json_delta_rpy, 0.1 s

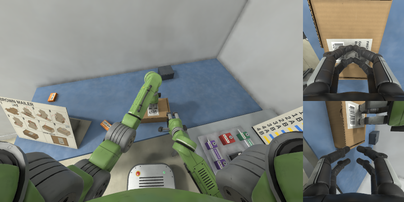R 400 -129 141, 79 3 -61, 61 2 79, 15, tips 18 -16 147, 18 16 147, -18 15 147, -18 -16 146. L 516 -24 93, 0 0 -100, 100 3 0, 0, tips 19 5 145, 18 -8 146, -18 -7 146, -18 5 146. Base. Head -2 56. Camera 103 -3 770, 56 -2 -83, -3 -100 0

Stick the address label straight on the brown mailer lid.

{"left": {"position": {"x": -0.3, "y": 0.0, "z": -0.1}, "thumb": {"thumb_x": 0.0, "thumb_y": -1.8, "thumb_z": -1.3}, "index": {"index_x": 0.0, "index_y": 2.6, "index_z": -2.2}, "middle": {"middle_x": 0.0, "middle_y": 3.1, "middle_z": -1.9}, "ring": {"ring_x": 0.0, "ring_y": -2.4, "ring_z": -1.8}}}
